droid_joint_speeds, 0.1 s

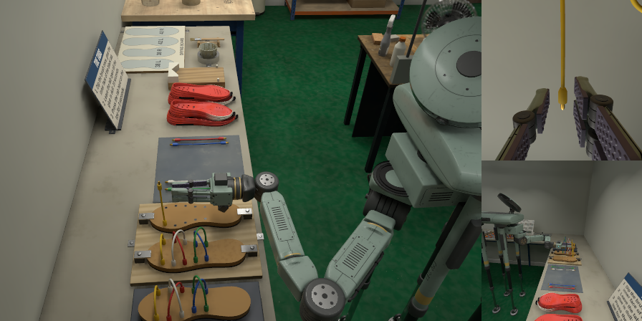R joints -52 85 87 135 2 -82 -82, 800 -95 174, 100 -2 2, 2 100 4, 26. Torso joints 603. Base. Camera 736 752 1027, -9 -74 -66, -99 10 3

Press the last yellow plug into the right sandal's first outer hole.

[0.00, 0.00, 0.00, 0.00, 0.00, 0.00, 0.00, 0.79, 0.000, 0.000, 0.000, 0.00]
